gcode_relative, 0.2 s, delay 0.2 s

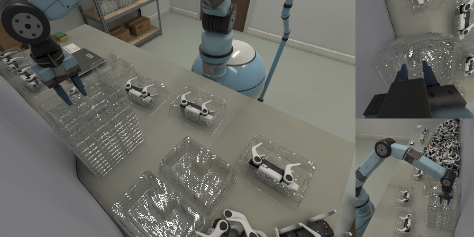R 910 -48 272, 0 0 -100, -100 0 0, 40. Camera 1019 476 653, -47 -44 -77, -64 77 -5

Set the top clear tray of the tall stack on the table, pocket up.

G91 G1 X-0.4 Y-0.6 Z22.6 A0.0 B0.0 C0.0 S34.3
